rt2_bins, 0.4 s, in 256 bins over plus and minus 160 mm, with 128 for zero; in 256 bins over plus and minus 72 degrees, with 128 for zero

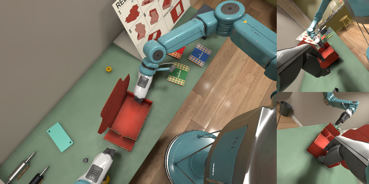R 500 -94 26, 1 14 -99, 3 99 14, 0, tips 15 41 123, 16 57 124, 7 45 62. L 496 172 116, 1 -20 -98, -3 98 -20, 17, tips 15 -24 125, 15 -69 125, 6 -43 74. Base. Camera 417 109 770, 13 -29 -95, -91 -42 0

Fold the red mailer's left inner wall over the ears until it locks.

0 128 128 128 128 128 128 254 128 128 128 128 128 128 128 128 128 128 124 106 125 128 127 209 128 128 128 128 128 128 128 128 128 128 128 128
